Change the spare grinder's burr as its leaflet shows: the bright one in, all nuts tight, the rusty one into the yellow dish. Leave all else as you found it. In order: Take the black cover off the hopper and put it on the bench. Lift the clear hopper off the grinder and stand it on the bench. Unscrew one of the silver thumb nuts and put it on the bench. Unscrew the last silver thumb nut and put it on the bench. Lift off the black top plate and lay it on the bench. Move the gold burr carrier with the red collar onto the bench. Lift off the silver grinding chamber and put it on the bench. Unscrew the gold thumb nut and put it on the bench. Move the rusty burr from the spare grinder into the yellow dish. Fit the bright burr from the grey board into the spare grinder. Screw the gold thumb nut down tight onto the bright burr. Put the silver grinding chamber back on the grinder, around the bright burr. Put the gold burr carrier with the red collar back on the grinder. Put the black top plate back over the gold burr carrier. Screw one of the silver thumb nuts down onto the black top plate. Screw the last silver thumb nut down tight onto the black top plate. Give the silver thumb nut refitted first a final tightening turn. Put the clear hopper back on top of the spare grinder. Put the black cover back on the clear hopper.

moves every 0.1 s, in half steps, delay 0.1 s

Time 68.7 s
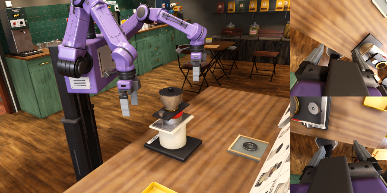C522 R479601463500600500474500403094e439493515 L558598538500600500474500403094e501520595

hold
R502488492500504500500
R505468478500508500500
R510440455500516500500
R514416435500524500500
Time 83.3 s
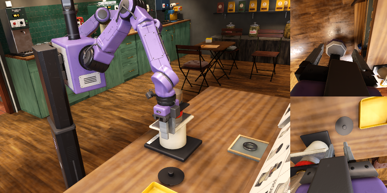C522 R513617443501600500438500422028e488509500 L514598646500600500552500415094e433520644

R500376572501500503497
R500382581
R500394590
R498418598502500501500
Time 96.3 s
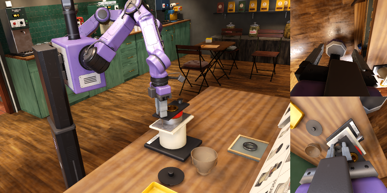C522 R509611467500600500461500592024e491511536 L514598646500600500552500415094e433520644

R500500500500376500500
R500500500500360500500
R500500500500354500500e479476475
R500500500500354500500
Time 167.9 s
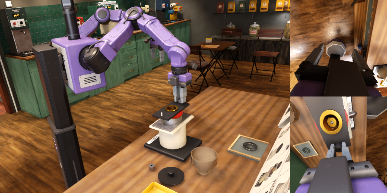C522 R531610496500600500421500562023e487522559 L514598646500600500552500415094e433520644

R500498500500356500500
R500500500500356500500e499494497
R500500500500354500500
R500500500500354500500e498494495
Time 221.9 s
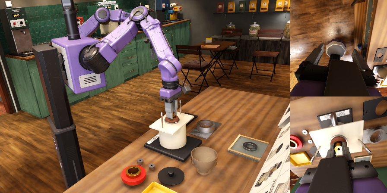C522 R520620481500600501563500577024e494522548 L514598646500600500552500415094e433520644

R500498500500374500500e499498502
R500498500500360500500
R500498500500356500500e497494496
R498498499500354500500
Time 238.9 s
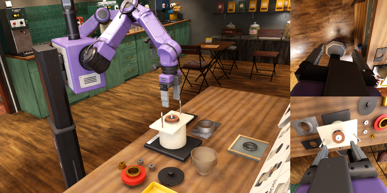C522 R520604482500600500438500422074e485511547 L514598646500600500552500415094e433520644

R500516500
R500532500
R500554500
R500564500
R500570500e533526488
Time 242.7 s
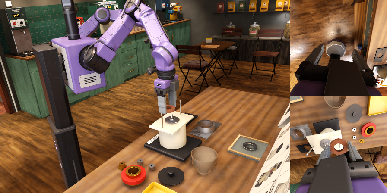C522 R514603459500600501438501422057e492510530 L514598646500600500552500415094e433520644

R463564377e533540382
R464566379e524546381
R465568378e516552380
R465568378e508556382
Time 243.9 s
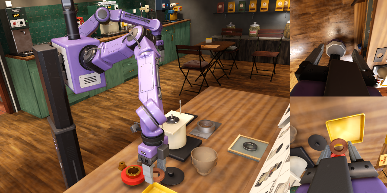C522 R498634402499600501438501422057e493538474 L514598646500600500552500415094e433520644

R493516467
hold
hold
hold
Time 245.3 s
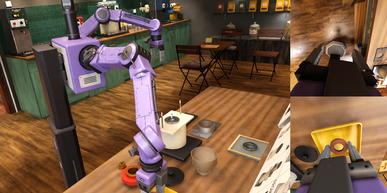C522 R496650394500600501438500422057e488550465 L514598646500600500552500415094e433520644

R500540500
R499524502
hold
hold
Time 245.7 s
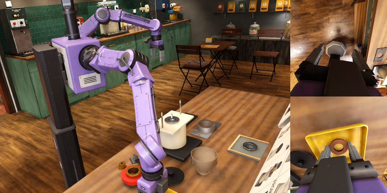C522 R496657394500600500438500422057e486554463 L514598646500600500552500415094e433520644

hold
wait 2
R500500500500500500511
hold
hold
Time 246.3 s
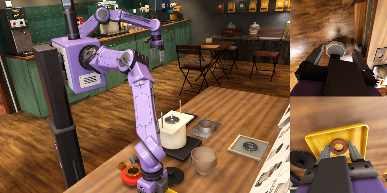C522 R496657394500600500438500422068e486554463 L514598646500600500552500415094e433520644

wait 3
R500486500
R501470503
R509444514500498500500
R521424529
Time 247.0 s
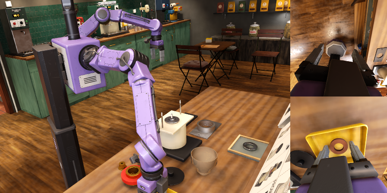C522 R496655394500600500438500422068e487553463 L514598646500600500552500415094e433520644

R541420555500494500500
R558428580500492500503
R572438596500492500500e547428583
R576444605500492500500e543432590
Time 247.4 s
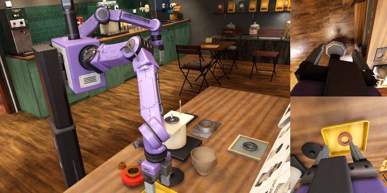C522 R502644401500600500440500420070e492543471 L514598646500600500552500415094e433520644

R579448607502492501500e538440592
R578452609502490501500e530446590
R582458611502490501500e525454590
R581464612502490501500e521460590
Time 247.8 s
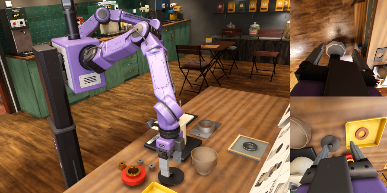C522 R514635418500600499443500418071e499533485 L514598646500600500552500415094e433520644

R583470613502490501500e518468586
R585476614502490501503e515474584
R585480614502490501500e512480581
R585482614502490501500e510486580
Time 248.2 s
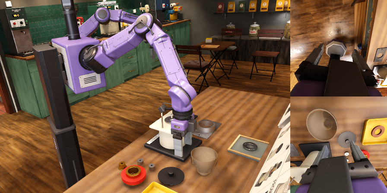C522 R527630436500600500448500415074e502527500 L514598646500600500552500415094e433520644

R583482613500490500500e508490576
R583482613501490498500e507492573
R576484605501490498500
R568484594502492501500
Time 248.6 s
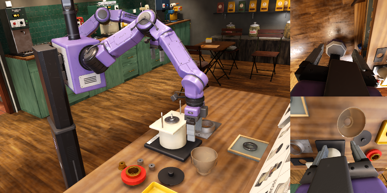C522 R541627454500600499453500412074e503525512 L514598646500600500552500415094e433520644

R554488573502494501500
R539492554500494500500
R522496532
R511496517501498498500
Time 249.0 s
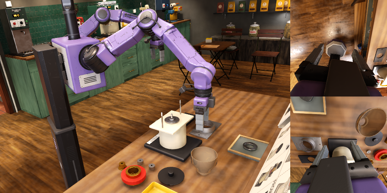C522 R550625467500600500456500410074e504525520 L514598646500600500552500415094e433520644

hold
R502498501
hold
hold
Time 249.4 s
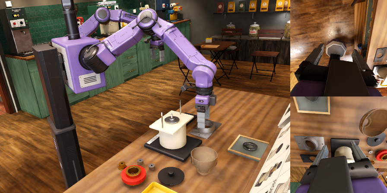C522 R552624469500600500457500410074e504524521 L514598646500600500552500415094e433520644

B503500499
B511500496
B522500490
B534499484
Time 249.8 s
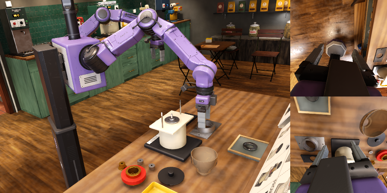C522 R553624469501600500457501410074e505524522 L515597647500600500552500414094e435520645

B545499479
R504504500 B554499476
L504502500 B561498474
B565498471
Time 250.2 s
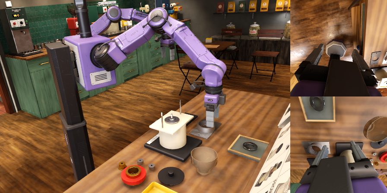C522 R563624470500600500452500412074e518524525 L535598649500600500547500412094e454520651

B567498472
B567498473
B566498473
B561498475
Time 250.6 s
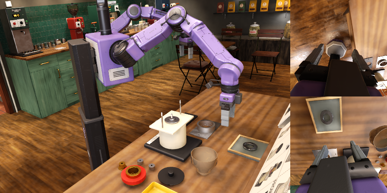C522 R579624469500600500445500417074e538524528 L567598650500600500539500408094e486520659

B554499478
L496498498 B545499482
R496498500 B534499486
B523499490
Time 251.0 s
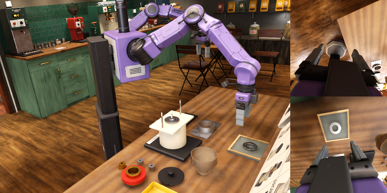C522 R593625469500600500439500420074e556524529 L593598650500600500533500406094e513520664

B511500497
R496496500 L493496501
hold
hold
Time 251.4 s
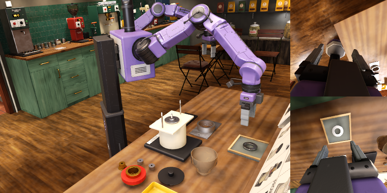C522 R597625468500600500438500422074e561524530 L600598649500600500532500405094e520520665

hold
hold
hold
hold
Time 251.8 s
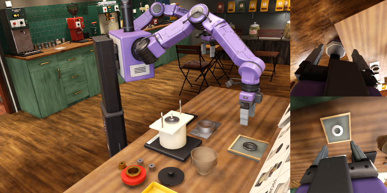C522 R596625468500600500438500422074e561524530 L599598650500600500532500405094e520520665

hold
R501518498
R505540494
R510570489
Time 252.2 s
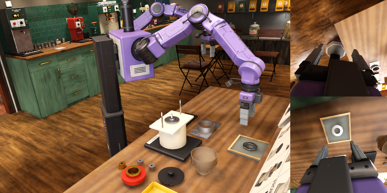C522 R596625468500600500438500422074e561525529 L599598650500600500532500405094e520520665

R513588484
R514594482
R513590484e518566469
R508572489e516556479
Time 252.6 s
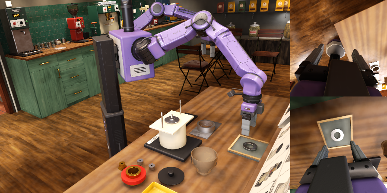C522 R598637466500600500438500422074e564533524 L599598650500600500532500405094e520520665

R506552492
R503530495
hold
hold
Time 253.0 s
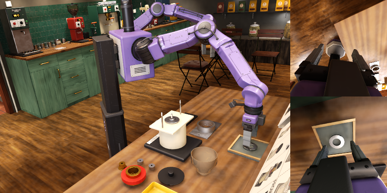C522 R599647464500600500438500422074e566541521 L599598650500600500532500405094e520520665

hold
hold
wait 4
R506516505
R511534510
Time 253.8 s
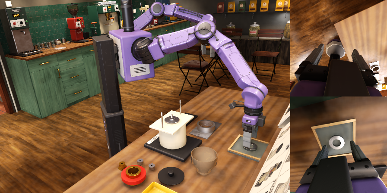C522 R599648464500600500438500422074e566541521 L599598650500600500532500405094e520520665

R511546510
R506546505
R503532504
hold
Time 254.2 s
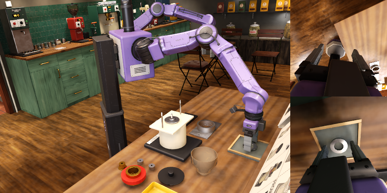C522 R601655466500600500438500422074e567545520 L599598650500600500532500405094e520520665

R500504500
hold
hold
R500500500
R500500500500500500460
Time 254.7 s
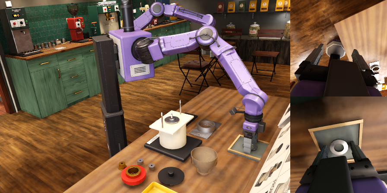C522 R601656466500600500438500422074e567547520 L599598650500600500532500405094e520520665

R499500502500500500460
R499500502500500500460
R499500502500500500490
R500492500500500500490
R500478500500500500490
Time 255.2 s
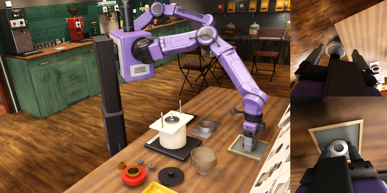C522 R601656466500600500438500422057e567547520 L599598650500600500532500405094e520520665

R500466500
R500462500
R497468501
hold
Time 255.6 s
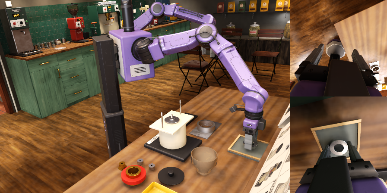C522 R601652466500600500438500422057e566544521 L599598650500600500532500405094e520520665

R500490500
hold
hold
hold
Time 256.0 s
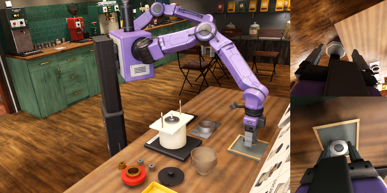C522 R601650466500600500438500422057e566542521 L599598650500600500532500405094e520520665

R486478509500504500500
R475458518500506500500
R457428530500508500500e484426544
R443406540500510500500e475410557
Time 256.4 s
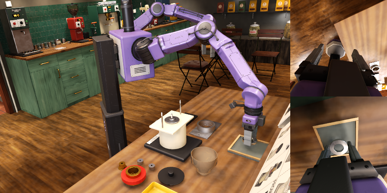C522 R599647466500600500437500423057e566539522 L599598649500600500532500405094e520520665

R433388546500514500500e465400567
R428382551502516501500e456398572
R427380550502516501500
R427380550501514503500
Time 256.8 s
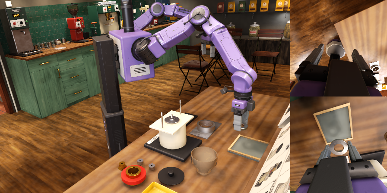C522 R590632473501600500432500427057e561524532 L599598650500600500532500405094e520520665

R425380549501514503500
R427380550502514501500e430426583
R430388547502514501500
R437398544502514501500
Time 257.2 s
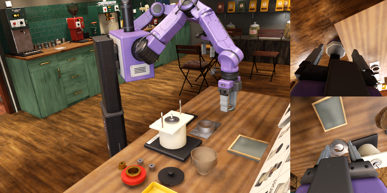C522 R578613481501600500426500432057e551510544 L599598649500600500532500405094e520520665

R450420535
R465442524501508503500
R479466514
hold
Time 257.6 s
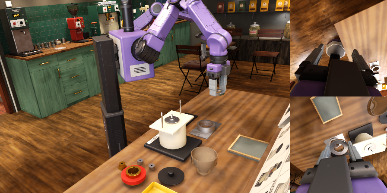C522 R570598487501600500422501437057e541503554 L599598650500600500532500405094e520520665

hold
R499498502500500500500
hold
hold
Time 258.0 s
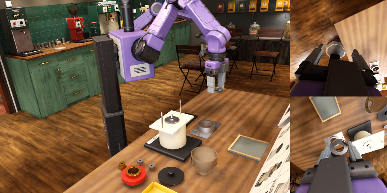C522 R568596488500600500422500438057e540502556 L599598649500600500532500405094e520520665

B497500501
R500498500 B490500505
B478500510
B466500515
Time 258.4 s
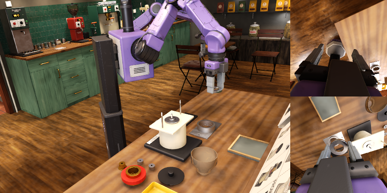C522 R568597488500600500422500437057e538502556 L597598650500600500532500405094e518520665

B455499519
B447499524
B440498526
R499498502 L497500501 B435498527
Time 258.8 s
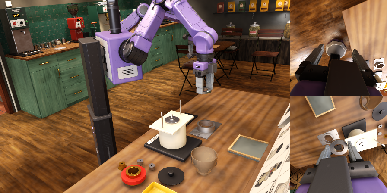C522 R554596487500600500426500433057e524502554 L574598651500600500538500407094e498520662

B433498527
B432498527
B434498527
B438499525
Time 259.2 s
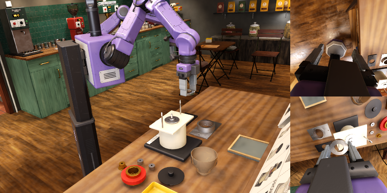C522 R537596485500600500432500427057e501502549 L542598650500600500545500411094e466520655

L502500501 B444499522
R504502500 B452499520
B462499517
L505502503 B473500511
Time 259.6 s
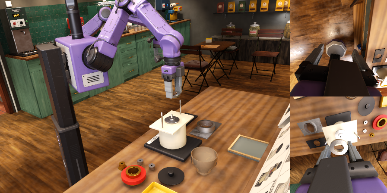C522 R522596482500600500437500423057e481502543 L517597647500600500551500414094e439520646

R504500502 B484500506
L506504501
hold
hold
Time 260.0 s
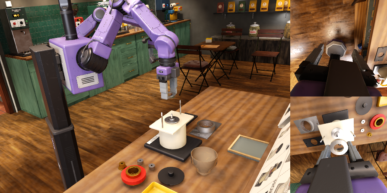C522 R519596481500600500438500422057e475502541 L511597646500600500552500415094e431520643

hold
hold
hold
hold
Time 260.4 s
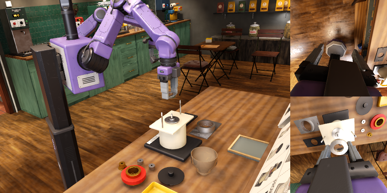C522 R519596481500600500438500422057e475502541 L512598646500600500552500415094e431520643

hold
R505520503
R507540504
R507550504
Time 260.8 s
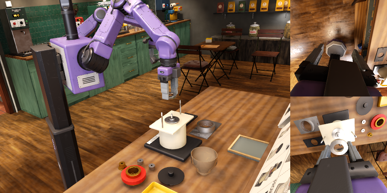C522 R519598482500600500438500422057e475502541 L512598646500600500552500415094e431520643

R507548504
R505532503
R501516503500502500500
R499504502
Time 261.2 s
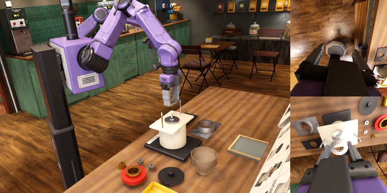C522 R521605482500600500438500422057e479504539 L512598646500600500552500415094e431520643

hold
hold
hold
hold
hold
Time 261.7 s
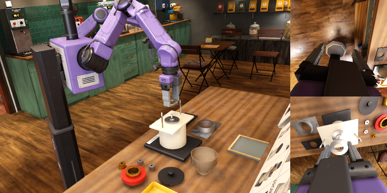C522 R521605482500600500437500422057e480504539 L512598646500600500552500415094e431520643

hold
R500516500
R499534497
R499554497e529518488
R500564496e535522485
